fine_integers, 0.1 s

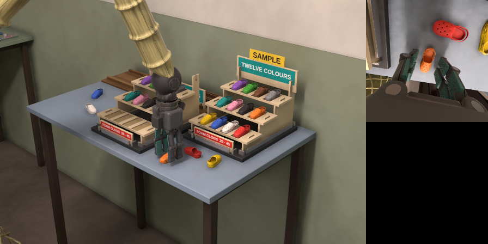R 584 -509 31, 0 0 -100, 1 -100 0, 50. Base. Camera -283 -1617 793, 58 69 -43, 76 -65 -2
58372,-50926,3083,-31399,-98,16,4969,0,0,0

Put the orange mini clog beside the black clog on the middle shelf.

58341,-50940,2559,-31400,-99,-35,4969,-7,4,1
